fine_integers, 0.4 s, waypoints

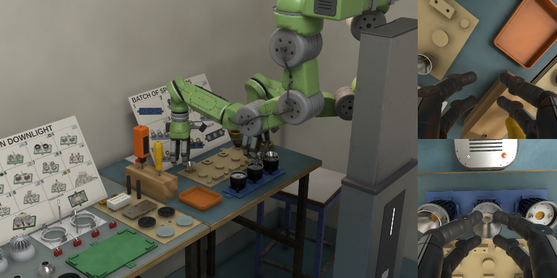R 348 4 109, 0 0 -100, 0 100 0, 12, tips 19 -13 146, 18 15 146, -18 15 147, -18 -16 147. L 512 216 114, 0 0 -100, -57 82 0, 27, tips 19 22 147, 18 -22 146, -18 -22 147, -18 21 147. Base. Camera -807 1560 995, 61 -69 -39, -75 -66 0
34769,379,10935,-14,-31404,13,1191,1931,-1286,14584,1842,1505,14633,-1842,1487,14669,-1842,-1640,14660,51158,21578,11395,9355,-29957,-15,2749,1852,2197,14671,1842,-2152,14616,-1842,-2186,14653,-1842,2135,14664,0,0,0

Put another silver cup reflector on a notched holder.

34802,361,9429,-6,-31427,-6,0,1888,-771,14392,1842,558,14293,-1842,636,14375,-1842,-624,14289,51166,21564,11379,9362,-29961,-10,2785,1851,2215,14674,1842,-2168,14647,-1842,-2158,14663,-1842,2170,14674,-1,2,0
